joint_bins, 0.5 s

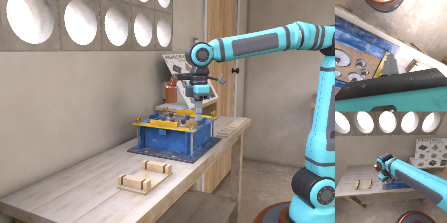R joints -27 -9 109 0 80 -2, 506 230 154, 0 0 -100, -49 87 0, 0. Camera 304 1252 385, 29 -94 -20, -96 -30 -1

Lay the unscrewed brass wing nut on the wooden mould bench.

132 134 126 128 125 124 78
